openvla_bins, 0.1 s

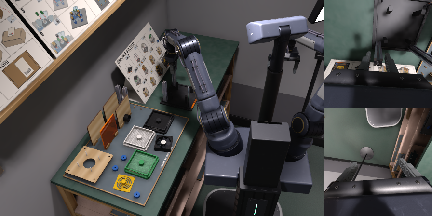R 580 -184 1668, 7 71 70, -99 -6 15, 110. L 68 -218 1957, 7 71 70, -40 66 -64, 36. Base. Camera 1345, -7 -71 -70

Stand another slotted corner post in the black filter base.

128 128 128 128 128 128 255 127 120 121 128 128 128 82 128 128 128
